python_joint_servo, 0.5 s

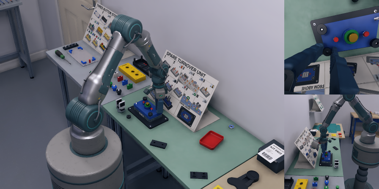R joints -1 38 113 0 30 40, 529 7 926, -1 0 -100, 64 77 0, 24. Torso joints 260. Base. Camera -745 -1081 2218, 59 56 -58, 68 -74 -2
arm.servo_j([-0.015, 0.658, 1.970, 0.000, 0.518, 0.705])
arm.gripper.move(0.024)
torso.move(0.260)
base.move(0.000, 0.000, 0.000)

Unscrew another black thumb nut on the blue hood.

arm.servo_j([-0.019, 0.639, 2.011, -0.005, 0.494, -0.436])
arm.gripper.move(0.000)
